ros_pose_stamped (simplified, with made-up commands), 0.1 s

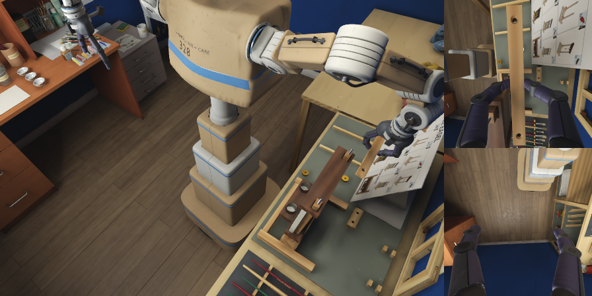R 338 -231 541, 0 0 -100, 0 100 0, 126, tips 0 -74 146, 0 74 147. L -43 605 360, -17 -22 -96, -10 97 -20, 17, tips 0 16 145, 0 -18 146. Base. Camera 643 673 1100, -41 -46 -79, -68 73 -6
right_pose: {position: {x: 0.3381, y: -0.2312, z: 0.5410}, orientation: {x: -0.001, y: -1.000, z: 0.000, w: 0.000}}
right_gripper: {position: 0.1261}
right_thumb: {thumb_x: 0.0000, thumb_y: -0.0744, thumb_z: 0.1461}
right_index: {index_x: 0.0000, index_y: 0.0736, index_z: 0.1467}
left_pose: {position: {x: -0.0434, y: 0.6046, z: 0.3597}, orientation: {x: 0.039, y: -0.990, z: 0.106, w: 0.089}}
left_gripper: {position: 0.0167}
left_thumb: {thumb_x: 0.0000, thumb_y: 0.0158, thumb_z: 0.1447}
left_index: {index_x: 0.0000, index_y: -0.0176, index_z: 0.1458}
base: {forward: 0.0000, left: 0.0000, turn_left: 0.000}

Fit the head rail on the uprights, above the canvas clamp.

right_pose: {position: {x: 0.3378, y: -0.2312, z: 0.5411}, orientation: {x: 0.000, y: -1.000, z: -0.001, w: 0.001}}
left_pose: {position: {x: 0.0058, y: 0.6102, z: 0.3842}, orientation: {x: 0.006, y: -0.989, z: 0.102, w: 0.106}}
left_gripper: {position: 0.0022}
left_thumb: {thumb_x: 0.0000, thumb_y: -0.0138, thumb_z: 0.1273}
left_index: {index_x: 0.0000, index_y: 0.0274, index_z: 0.1159}
